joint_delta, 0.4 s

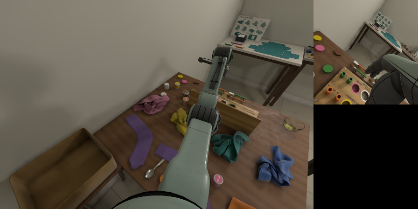R joints 25 67 48 -7 -79 10, 836 -359 229, 0 0 -100, 81 -59 1, 115, tips 19 -13 147, 30 125 149, 8 126 150, -13 48 80. Torso joints 548. Base. Head 0 44. Camera 107 0 733, 72 0 -69, 0 -100 0

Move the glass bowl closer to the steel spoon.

R500497508500495499500t500500500r500500500 B578498472
